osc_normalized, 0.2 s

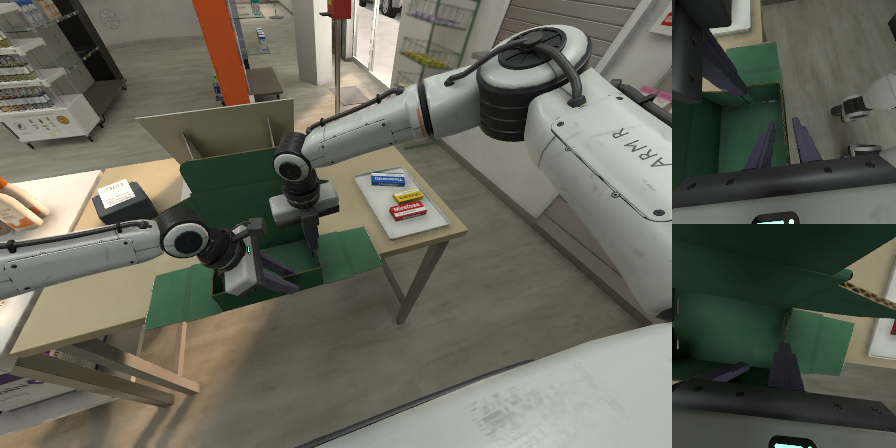R 516 -77 877, 8 -6 -100, 3 -100 6, 0. L 442 -3 855, 2 -50 -87, -100 -4 0, 32. Base. Head -17 48. Camera 145 -23 1358, 64 -19 -74, -29 -96 0

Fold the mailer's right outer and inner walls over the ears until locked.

[0.000, 0.000, 0.000, 0.000, 0.000, 0.000, 1.00, 0.003, 0.164, 0.264, 0.005, 0.009, 0.033, 0.44, 0.000, 0.000, 0.000, 0.000, 0.000]
